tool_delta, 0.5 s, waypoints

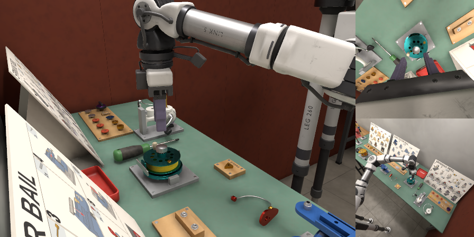R -44 237 560, 0 100 0, 15 0 -99, 45. Base. Camera 377, -1 38 92, 100 2 0

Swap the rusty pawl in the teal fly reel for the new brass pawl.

R501505554500500546491 B500500500
